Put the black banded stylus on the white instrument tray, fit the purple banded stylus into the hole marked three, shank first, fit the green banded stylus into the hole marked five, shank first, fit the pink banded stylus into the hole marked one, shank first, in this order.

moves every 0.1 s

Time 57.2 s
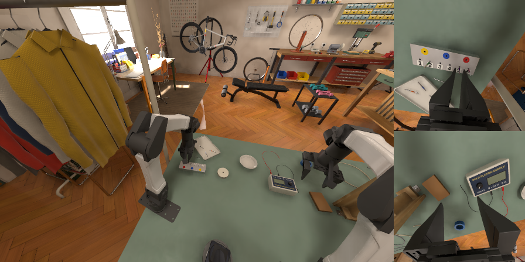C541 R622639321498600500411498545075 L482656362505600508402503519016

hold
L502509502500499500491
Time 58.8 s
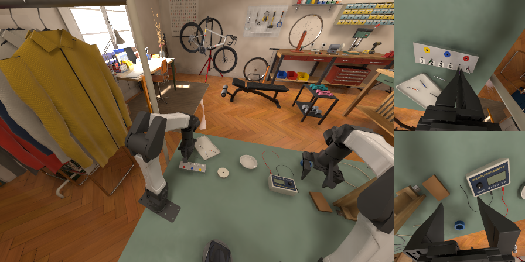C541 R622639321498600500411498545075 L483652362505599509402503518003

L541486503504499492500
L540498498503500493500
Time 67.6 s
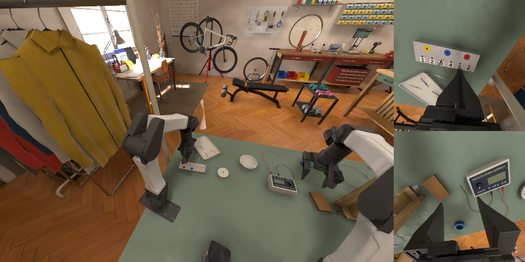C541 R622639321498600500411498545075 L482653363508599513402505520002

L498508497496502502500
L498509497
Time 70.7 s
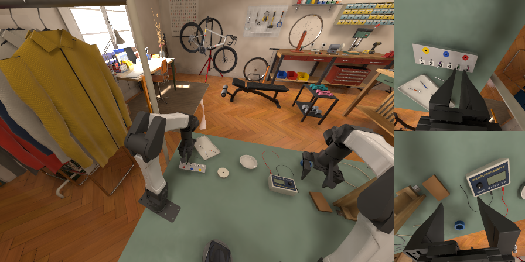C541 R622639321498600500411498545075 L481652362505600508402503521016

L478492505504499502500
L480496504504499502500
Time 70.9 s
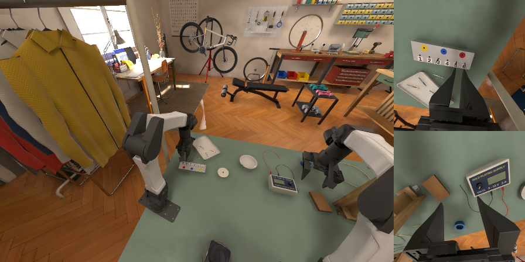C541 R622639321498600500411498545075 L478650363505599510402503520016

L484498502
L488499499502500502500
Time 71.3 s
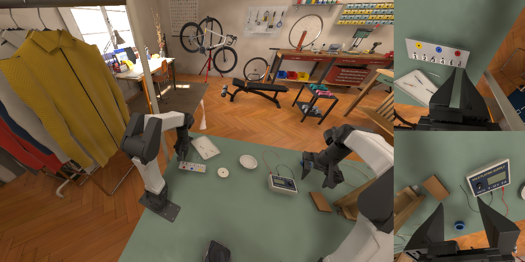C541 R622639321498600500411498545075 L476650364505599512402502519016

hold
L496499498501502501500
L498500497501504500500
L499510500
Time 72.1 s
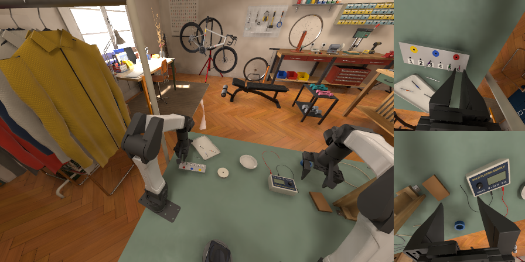C541 R622639321498600500411498545075 L476655363504599510402502521016

L498520500498502501500
hold
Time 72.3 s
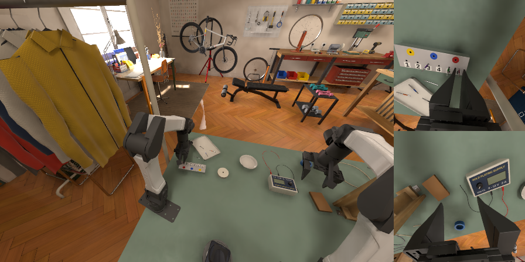C541 R622639321498600500411498545075 L475657363504600509402502521016

L499509501500501500491
L499504500
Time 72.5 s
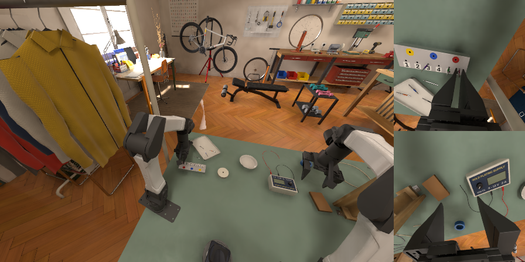C541 R622639321498600500411498545075 L475658363504599510402502522004

L499501499500500500500
L499500499
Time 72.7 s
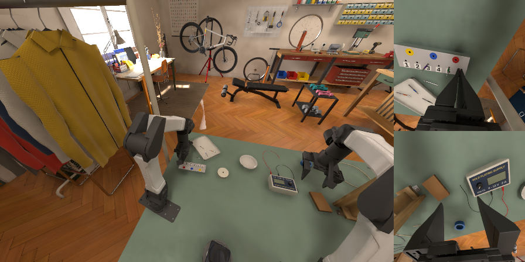C541 R622639321498600500411498545075 L475658363504599510402502521004

L499500499500500500495
hold
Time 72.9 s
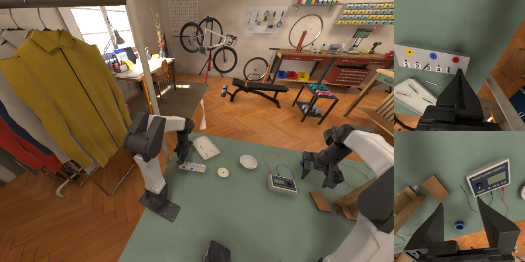C541 R622639321498600500411498545075 L475657363504599509402502521002

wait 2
L499491499
L499483498
L499476497
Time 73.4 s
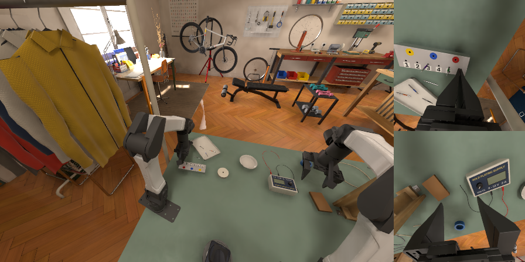C541 R622639321498600500411498545075 L475657363504600509402502521002

L499469497500499500500
L499464497501498500500
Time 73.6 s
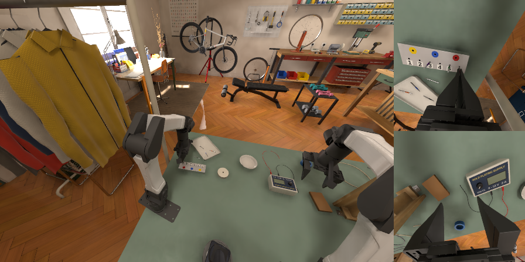C541 R622639321498600500411498545075 L475654363504600509402502521002

L501463496501496499500
L510464495501495497500
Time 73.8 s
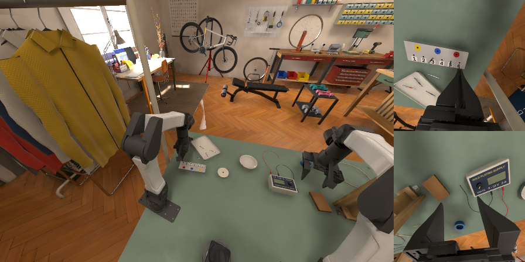C541 R622639321498600500411498545075 L476650363504599510402502521002

L521467494501494495500
L537476496501494494500
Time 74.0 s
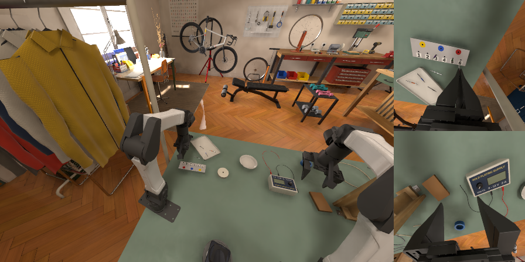C541 R622639321498600500411498545075 L478646363505599511402503519002

L552485498501495493500
L562491495500496493500
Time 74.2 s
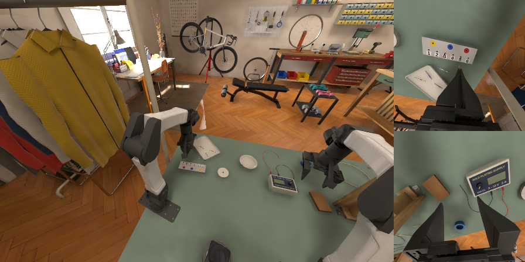C541 R622639321498600500411498545075 L483644363507599513402505519002

L566496492498496493500
L565501490498496494500
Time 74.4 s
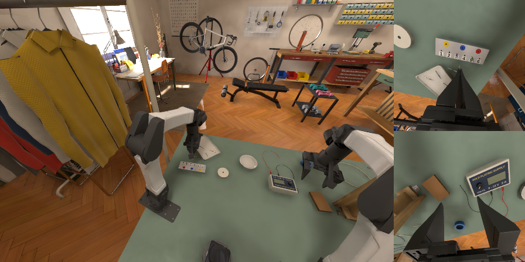C541 R622639321498600500411498545075 L494643362510599512402508520002

L561504489498497494500
L549511490499498495500
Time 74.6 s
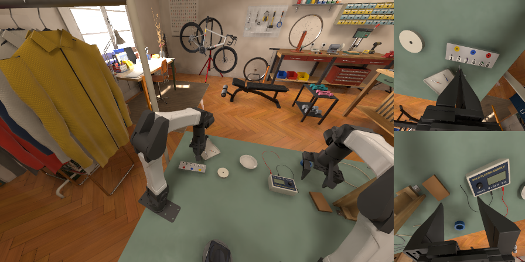C541 R622639321498600500411498545075 L502644359512599511403509520002

L537518492499499497500
L523524495498498498500
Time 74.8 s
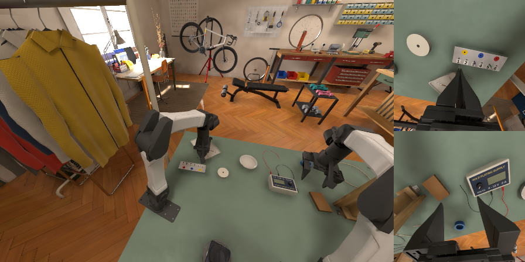C541 R622639321498600500411498545075 L507645357513599511403510521002

L513526497
L505526497497498500500
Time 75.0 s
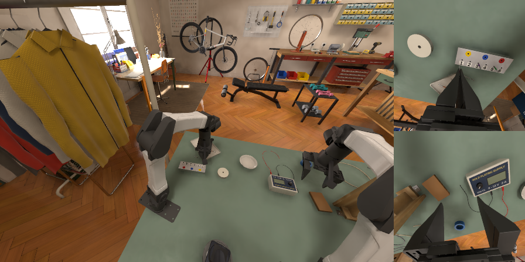C541 R622639321498600500411498545075 L508648357513599510403511520002

L501523496
L502517497
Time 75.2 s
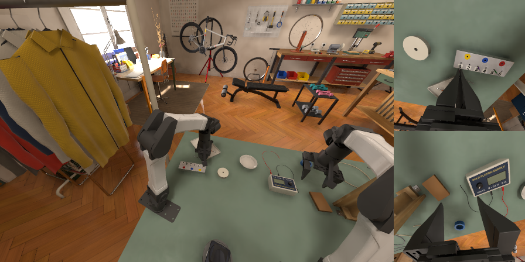C541 R622639321498600500411498545075 L507651356512599509403510520002

hold
hold
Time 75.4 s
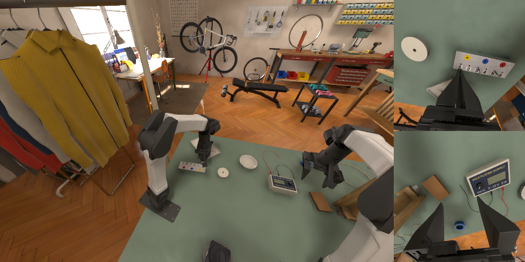C541 R622639321498600500411498545075 L507652356512599509403510520002

hold
hold
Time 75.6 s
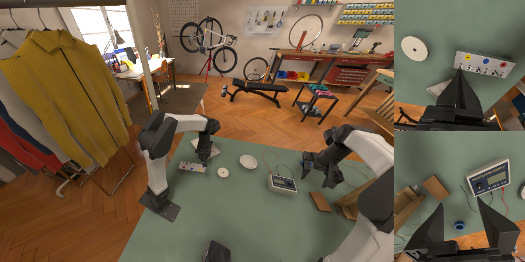C541 R622639321498600500411498545075 L508652356512599510403510520002

L503507498498499500500
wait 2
L499507499498504501500
L497507500499508503500
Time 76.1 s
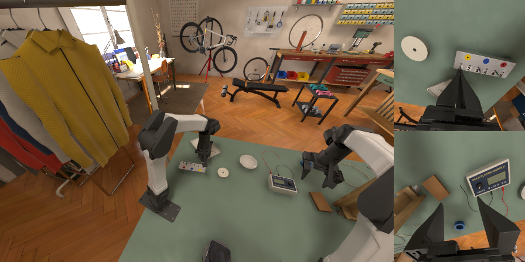C541 R622639321498600500411498545075 L508652356512599510403510520002

L496509500498509503500
L496510499498508504500
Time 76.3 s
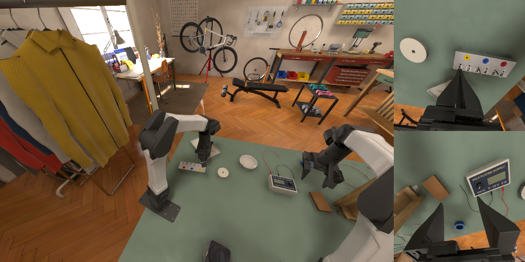C541 R622639321498600500411498545075 L507653356511599509403509524002

L497510499497506504500
L497510498
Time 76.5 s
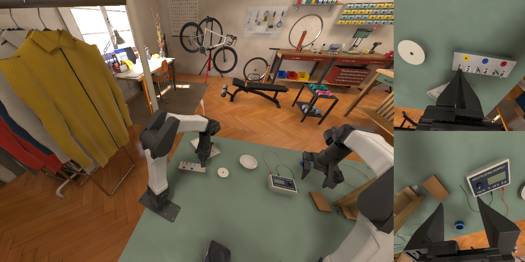C541 R622639321498600500411498545075 L507654356510599508404508526002

L496509497496503504500
L495508495496502505500
L493508493495501506500
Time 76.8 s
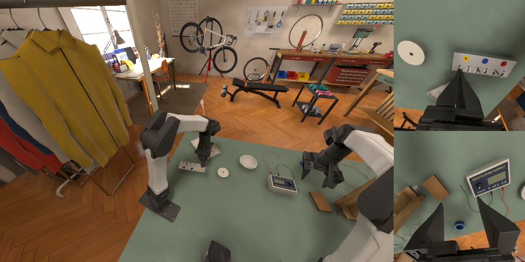C541 R622639321498600500411498545075 L506654356510599507404508526002

L491508491494500506500
L489508489493500507500
L488508487492500508500
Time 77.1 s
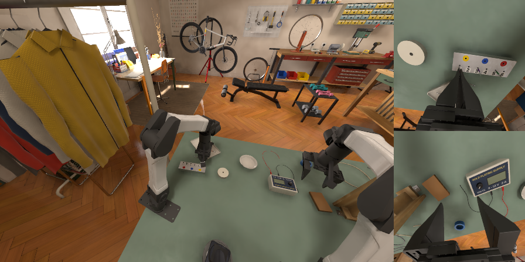C541 R622639321498600500411498545075 L506654356510599507404507526002

L487508486
L487508486492500508500
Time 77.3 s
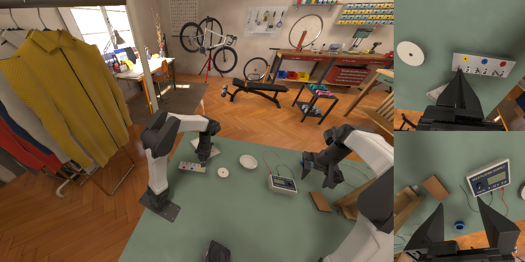C541 R622639321498600500411498545075 L506654356509599506404507526002

L492511492495500505500
L497514498498500503500
L498518498498500502500
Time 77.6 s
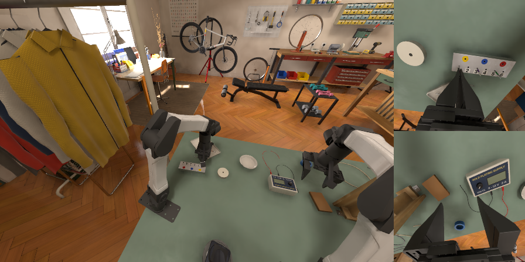C541 R622639321498600500411498545075 L506654356509599506404507526002

L498522498
L496523497
